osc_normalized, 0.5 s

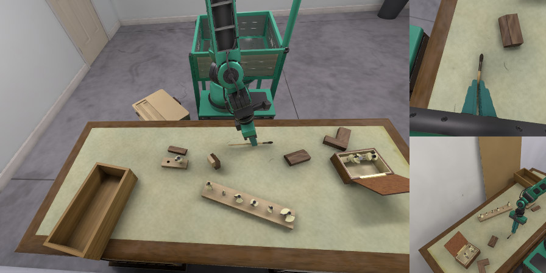R 555 64 33, -2 31 -95, 100 7 0, 5. Camera 1046 -73 726, -60 -9 -79, -5 100 -8

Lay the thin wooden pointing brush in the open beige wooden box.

[0.005, -0.002, 0.172, 0.000, 0.000, 0.000, 1.00]
